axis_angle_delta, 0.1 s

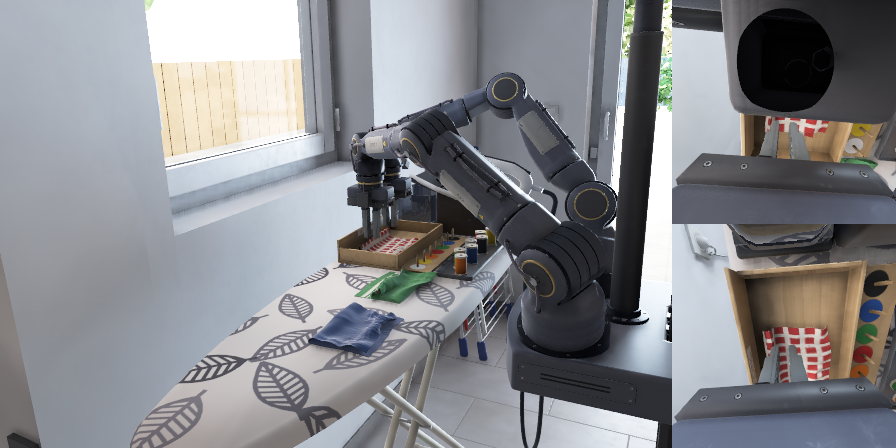R 564 -197 984, 0 0 -100, -100 -1 0, 13. L 563 -83 983, 0 0 -100, -100 0 0, 13. Base. Camera -85 1187 1399, 49 -83 -26, -87 -50 -5

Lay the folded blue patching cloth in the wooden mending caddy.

right position: -0.2 0.0 -2.5; rotation: 0.29 -0.94 0.19 0.4; gripper: 0.0
left position: -0.1 0.0 -2.5; rotation: -0.69 -0.73 0.03 0.2; gripper: 0.0
base: 0.0 0.0 0.0
